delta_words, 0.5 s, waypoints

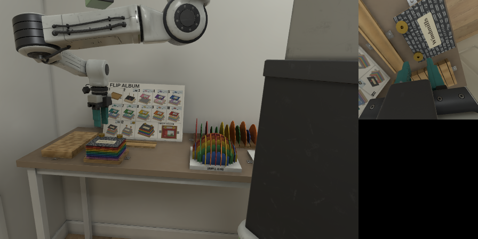R -326 262 910, 0 100 0, -34 0 -94, 36. Base. Camera 372, 1 25 97, 100 -4 0

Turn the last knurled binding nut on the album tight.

R up 19 tipaway 0 B500500500
